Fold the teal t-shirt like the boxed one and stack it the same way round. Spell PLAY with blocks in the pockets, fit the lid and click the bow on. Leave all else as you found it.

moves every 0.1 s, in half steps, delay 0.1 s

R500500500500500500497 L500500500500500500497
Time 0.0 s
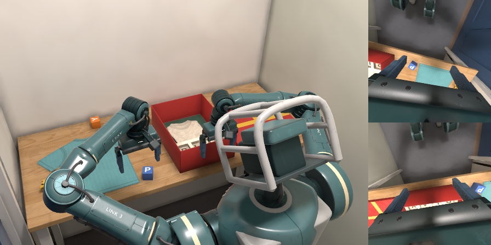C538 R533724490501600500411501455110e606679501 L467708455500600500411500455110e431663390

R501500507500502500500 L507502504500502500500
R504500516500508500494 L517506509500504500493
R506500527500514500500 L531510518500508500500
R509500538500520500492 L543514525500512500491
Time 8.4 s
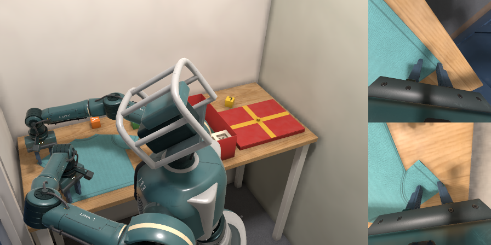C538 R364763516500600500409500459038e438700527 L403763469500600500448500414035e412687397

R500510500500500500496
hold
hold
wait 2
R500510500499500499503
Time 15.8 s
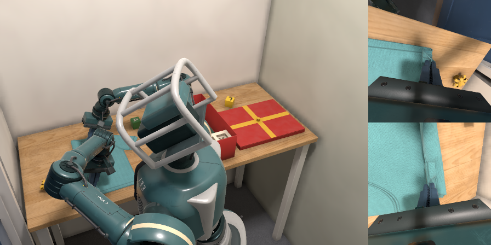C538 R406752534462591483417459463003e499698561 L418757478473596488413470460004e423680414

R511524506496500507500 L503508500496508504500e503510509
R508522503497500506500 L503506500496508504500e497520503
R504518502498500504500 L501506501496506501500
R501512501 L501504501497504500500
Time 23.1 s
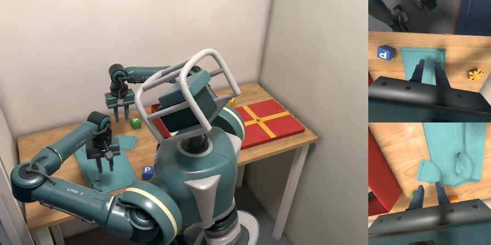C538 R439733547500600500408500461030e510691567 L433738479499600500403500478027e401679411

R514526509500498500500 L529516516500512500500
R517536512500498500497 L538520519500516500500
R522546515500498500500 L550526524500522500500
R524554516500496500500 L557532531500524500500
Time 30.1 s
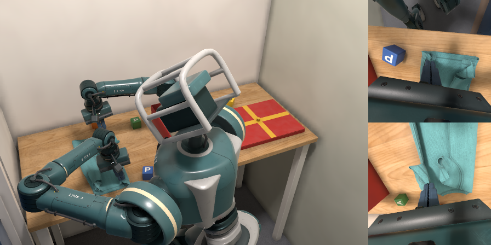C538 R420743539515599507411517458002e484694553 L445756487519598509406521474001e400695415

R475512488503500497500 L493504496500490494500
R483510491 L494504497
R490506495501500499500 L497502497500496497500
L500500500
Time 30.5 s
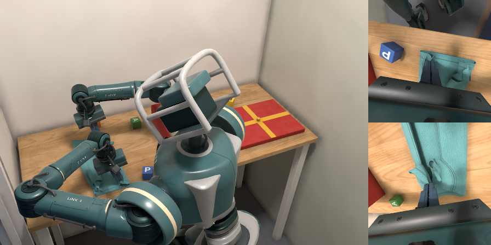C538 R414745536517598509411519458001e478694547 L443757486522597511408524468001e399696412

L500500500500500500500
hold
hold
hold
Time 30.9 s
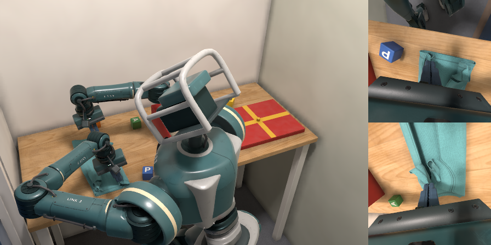C538 R414746536518598509411520459001e477694546 L443757486522597511409525468001e399696412

hold
hold
hold
hold
hold
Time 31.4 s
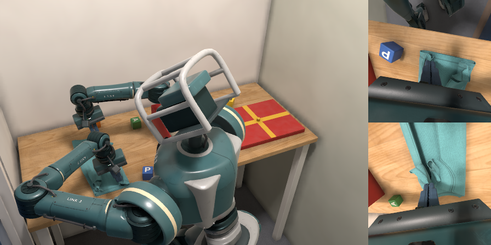C538 R414746536518598509411520459001e477694546 L443757486522597511409525468001e399696412

hold
hold
hold
hold
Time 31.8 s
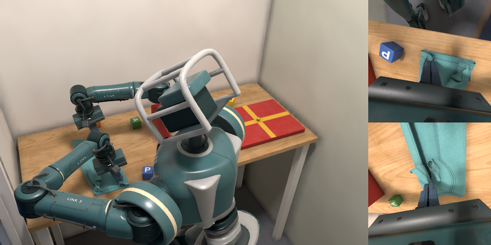C538 R414746536518598509411520459001e477694546 L443757486522597511408525468001e399696412

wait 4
R494502497 L496498498501498499500
R487504493501500499500 L494498497501496499500
R480510491502500496500 L493502496502494496500
R479518490502500496500 L493504496500492494500
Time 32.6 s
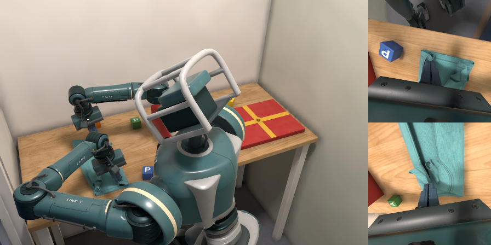C538 R413746535518598509411520459001e476695545 L442757486523597511409525467001e399696411

R479524490502500496500 L492506497499490493500
R480526491503500497500 L493506498499490493500
R483528491503500497500 L494508497502490493500
R485528493502500496500 L494508497502490493500
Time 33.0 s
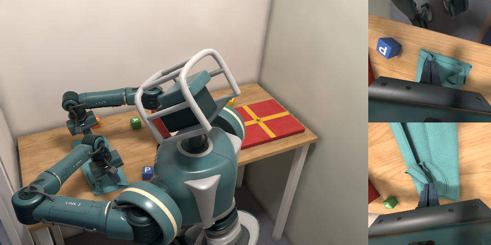C538 R408751533522597511412524459001e471696538 L441758485527595513413530460001e399698408

R489526494502500496500 L496508498500492494500
R492520497503500497500 L497506500499494496500
R496516498 L500504500500494497500
R497512500501500499500 L500504500500496497500
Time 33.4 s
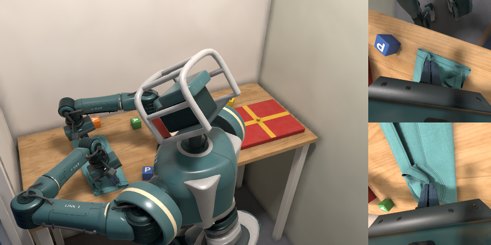C538 R406755532524596512413527459001e467699533 L440759484530594514416533456001e398700406

hold
hold
hold
R500500500
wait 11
R499498499499500499513 L496498498500498500514
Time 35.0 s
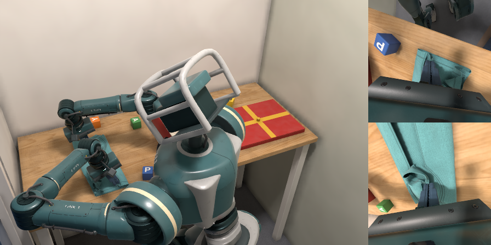C538 R406757532524596512413527460001e467699532 L440760485530594515417534455001e398700406

R497498497499500499523 L494498497500498500521
R494496497500500500500 L493496496500500500500
R494494497500500500515 L494492497500502500513
R494488497 L492486497
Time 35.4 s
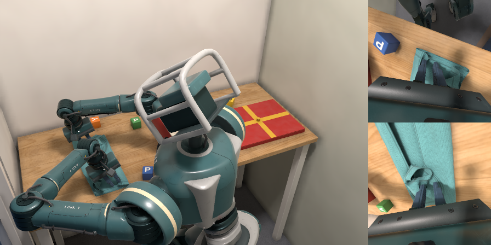C538 R405757532525596512413527459024e466699531 L439759484530594515418534454022e398700405

R494484497 L492482497
R499474499498502504500 L492478494497496503500
R506466500498504510500 L492472494493490507500
R517454500495512515500 L490466493490484510500
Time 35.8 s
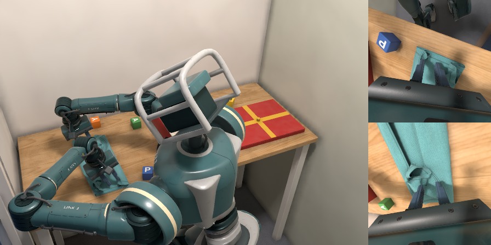C538 R404753531524596511412527460030e466698530 L437756483530594515418533454026e398698404

R528446498492518518500 L489460491490478510504
R543450496491524520500 L488464490490474507500e503462503
R550460494492528518500 L487468493490472507506e501466499
R554468493493530515500 L489474494491472505500e503470500
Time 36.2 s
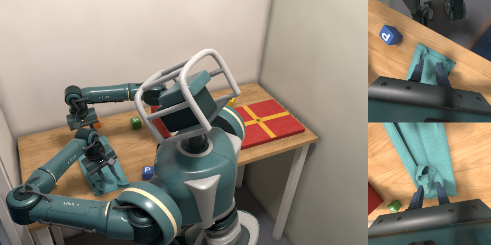C538 R409743531513599505406514469030e475694544 L435748481522597512424524440030e398691404

R553472492493530515500 L490478493493472504503
R554472490493530515500 L490480493491472503500
R554472490491530514503 L490480493493472501503
R553476489490530512500 L489478494494472503500
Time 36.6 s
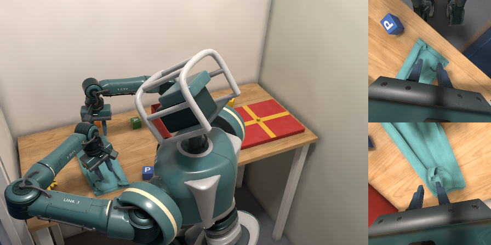C538 R420737529501600499401501490030e489693556 L433744480516598510437518425035e399686404

R548480487491532511503 L490480493494472503503
R544484483491532511500 L492480494494470503500
R542488480490530510505 L492480494493470501503
R539492477488530508500 L490480493491472503500
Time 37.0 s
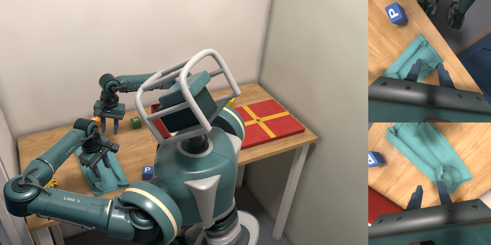C538 R431732526490599494401491513036e501694563 L431739479513599508454513412041e399682403

R536492477490532507503 L490480493493472504500
R535492478490530507500 L492482494494474503500
R530494482491524505500 L493484496496478501503
R524496485491520505500 L494488497496482501500
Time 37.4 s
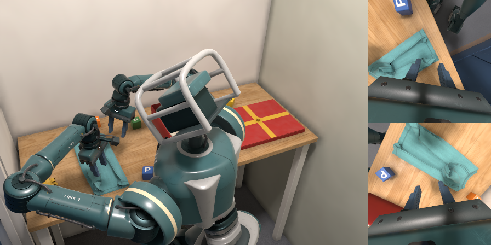C538 R438731521483598490407487535044e509695566 L429735477509599506472508404044e400679403

R519498488493518504504 L496490496496486501500
R513498490496512504500 L496492496497488500500
R510498493497508503500 L496494498499492501500
hold
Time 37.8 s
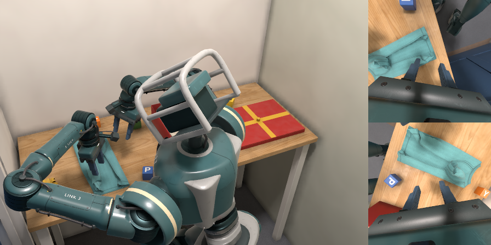C538 R442730518478597488413486547048e513695568 L428733477508600504483505402047e400677403

hold
R500500500
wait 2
R497500497 L500500497500498500500 B500500499
R492500494 L496500493 B499499496
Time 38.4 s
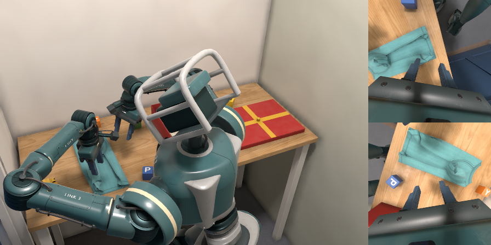C538 R443730518477597488414485549048e514695568 L427732477508600504485505401047e401677403

R488500490500498500500 L492500488500498500500 B499498493
R485498487500496500500 L489500486500496500500 B498497491
R479500484500494500500e476492492 L488500481500494500500e499494476 B498496488
R476500481500494500500 L484500477500494500500 B498495486
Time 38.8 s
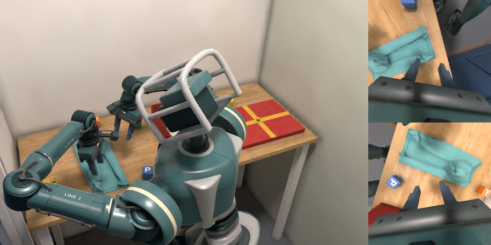C538 R443730518477597488414486549048e514695568 L427732476508600504485505401047e400677403

R474500478500494500500 L481498474500494500500 B497495483
R470500474500494500500 L480502470500494500500 B497495482
R465500469500492500500 L478500465500492500500 B496494480
R464500468500490500500 L475500465500492500500 B496493478
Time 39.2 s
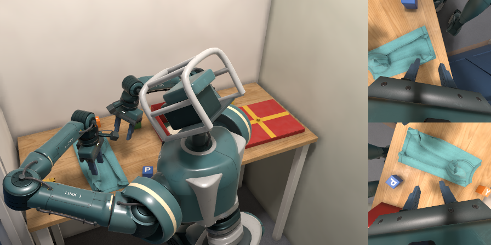C538 R443730518477597488414486549048e515694567 L427733476508600504485505401047e400677403

R463500469500490500500 L474500464500490500500 B496493477
R461498468500492500500 L474500461500490500500 B496493476
R458500468500492500500 L474500461500490500500 B496493476
R460500466499490501500 L473500462499490501500 B496492475
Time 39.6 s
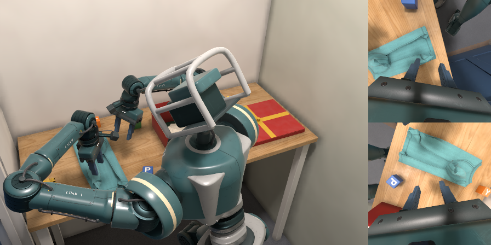C538 R443730518478597488414486549048e516694565 L427733476508600504485505401047e400678402

R460500466500490503500 L473500462499490501500 B496492475
R461500468501492501500 L474500464499492499500 B496493476
R461500468500492500500 L476500463499492499500e503504453 B496493477
R465500469500492500500 L477500464500492500500e505498459 B496493479
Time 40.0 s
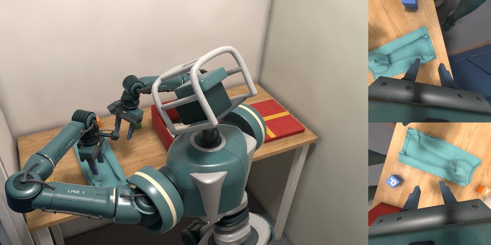C538 R444730518477597488414485550048e519693562 L427733477508600504485505401047e401680403

R467500471500492500500 L478500468500492500500 B496494480
R470498474500492500500 L478500471500492500500 B497495481
R471500478500492500500 L480500473500494500500 B497495483
R475500482 L484500477500494500500 B498495485
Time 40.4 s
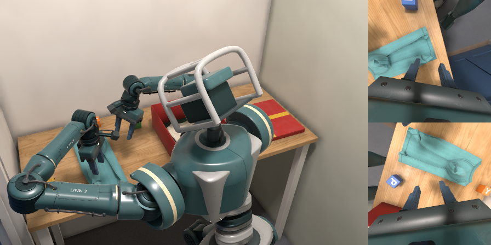C538 R444730518477597488414486550048e521693559 L428733477508600504485505401047e402680403

R482500484500496500500 L488500481 B498496488
R485500487500496500500 L489500486500496500500 B498497490
R488502490 L492500488 B498498493
R492500494 B499499496
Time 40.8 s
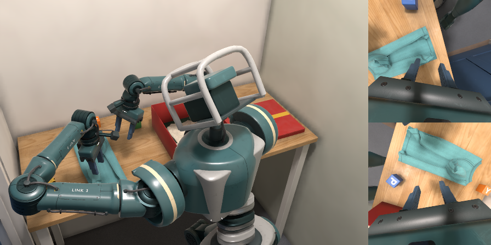C538 R444730519477597488414486550048e522692557 L428733477508600504484505401047e403682403

L497500497
hold
hold
hold
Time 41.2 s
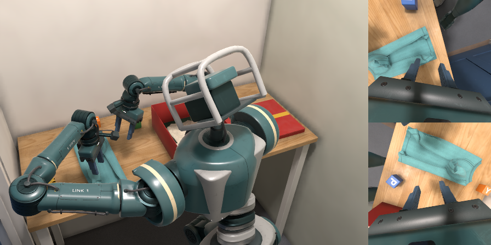C538 R444730519477597488415486550048e523692556 L428733477508600504484505401047e403682403

R503500497499502501500 L494500508500496497500
R506502495497506500500 L490502518500490494495
R509502492496508501500 L485504531500484492500
R512502489494512503500 L479504539500480489489
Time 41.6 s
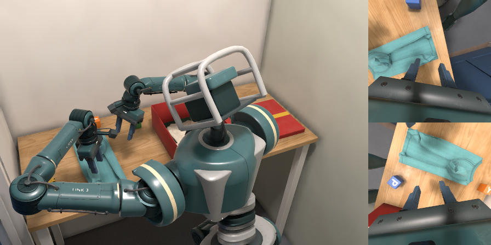C538 R445730518477596488416486553048e523693556 L426733480511599504489505401043e403682404

R515504486493514504500 L472504552500474486500
R516504482491516503500 L466504560500468483493
R519504482490518504500 L464506564502466482500
R518504481490520504500 L466506566502466482494
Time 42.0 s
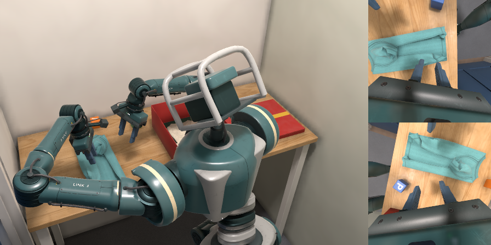C538 R448730515473595486422487562048e526694558 L420734491520598507509505401029e402683411

R519504482490518504500 L468508568502466482500e500504550
R518504481490518504500 L472510576502468482495
R519506479490518504500 L488516583502474487500
R519506479491518503500 L507520589500482492500
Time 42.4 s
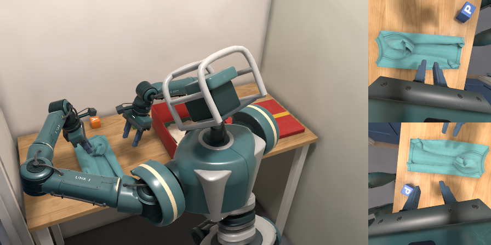C538 R451731510467593483432489573048e530696560 L414736506531594513533503406018e402685421

R520508478490518501500 L526524588502490496500
R518510475490518504500 L537526586501496499496
R518514469490518504500 L543528583
R515516464491516503500 L542530582
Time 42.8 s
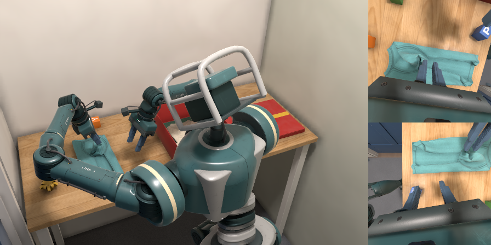C538 R455733505463591481442493581048e532699561 L420741524533593515539502408014e405688438

R511518462493510501500 L534538567
R504518463 L523544550
R501518469500502500500 L509548527
R499516476 L498546510
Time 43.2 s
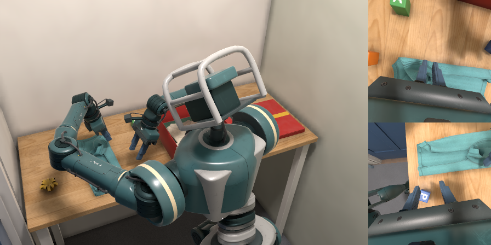C538 R457737498461590480448496585048e531701561 L426749536533593515539502408014e411692452

R499512482 L493538498e500512503
R499506487 L494528497
R500504494 L499514499
hold
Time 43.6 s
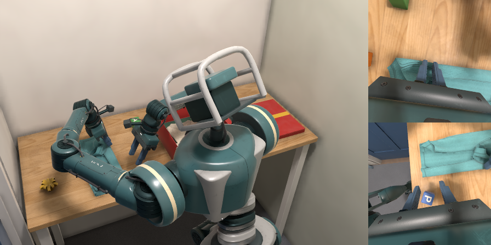C538 R457739494461590481448495585048e528702559 L425756537532593516539502408014e411695453

R500500500
hold
L499500499
L494500497
L490500495499500501500
L485500493
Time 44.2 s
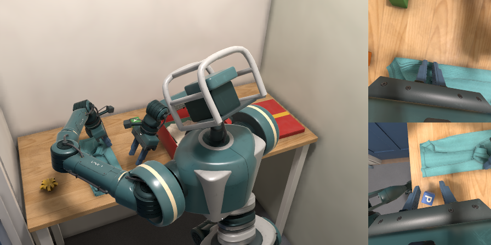C538 R457739494461590481448495585048e528702559 L425756536532593516539502408014e411695453

L478500488498500504500
L471500486498500504500
L466500485498500504500
L464502482498500504500
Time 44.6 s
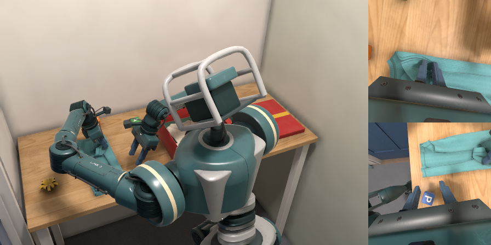C538 R457739494461590481448495585048e528702559 L421756534530594515539502408014e410695452

L465502481497500506497
L465500481497500506496
L465500483497500506500
L465502483498500504504
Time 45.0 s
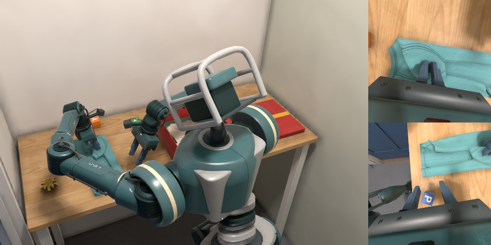C538 R457739494461590481448495585048e528702559 L413756530527595513539502408010e409694449

L467502482498500504500
L465500481497500506500
L465500481
L467498482497500503500
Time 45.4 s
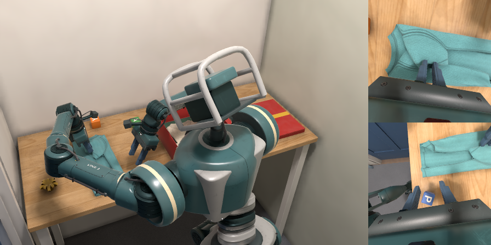C538 R457739494461590481448495585048e528702559 L406757527524596512538502408014e408694447

L468494481497500503500
L471486481
L474480481
L481476480
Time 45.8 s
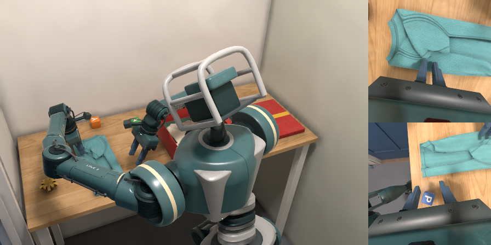C538 R457739494461590481448495585048e528702559 L400756524522597510538501408014e407693445

L488472478
L495470480
L499470479
L502472482
